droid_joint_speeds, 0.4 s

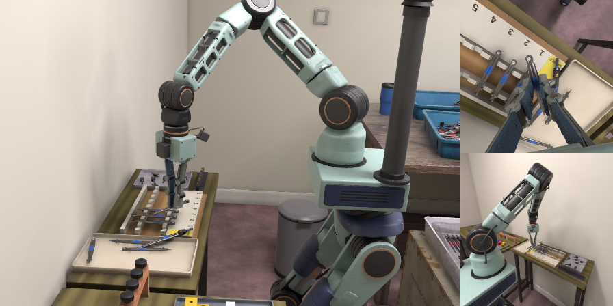R joints 30 45 57 113 -50 50 6, 468 110 900, 1 1 -100, -75 67 0, 13. Torso joints 368. Base. Camera 300 1355 1471, 2 -94 -33, -100 -3 4

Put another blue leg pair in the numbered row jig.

[0.24, -0.06, -0.28, -0.14, 0.20, -0.08, 0.61, 0.94, 0.002, 0.000, 0.000, 0.000]
